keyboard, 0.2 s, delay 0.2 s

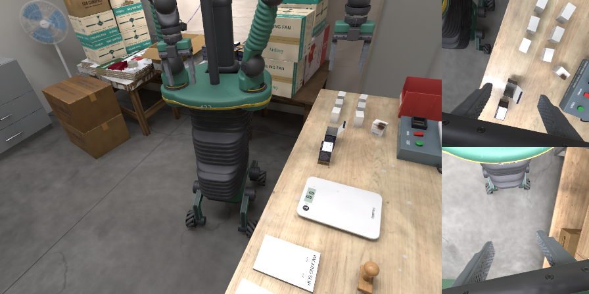R -179 415 921, 4 100 -7, 99 -5 -13, 74. L 391 398 887, -2 100 -1, 95 1 -33, 80. Base. Camera 852, -6 62 78, 100 9 0

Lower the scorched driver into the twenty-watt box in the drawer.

R> d32 f33 s7 k5 q6 l3 x4 L> d20 f20 s4 k1 e4 x16
